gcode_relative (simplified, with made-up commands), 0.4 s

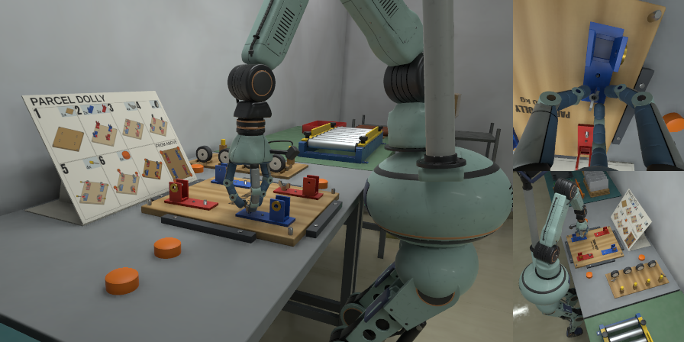R 260 334 851, 0 0 -100, 36 93 -1, 25, tips 0 -23 147, 18 9 146, -16 11 146. Base. Camera -85 1037 1114, 41 -88 -24, -90 -43 2

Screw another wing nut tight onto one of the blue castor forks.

G91 G1 X-3.5 Y27.1 Z0.9 A0.0 B0.0 C0.0 S46.6
M100 (thumb) 0.0 1.5 0.9
M100 (middle) 1.2 -1.3 0.7
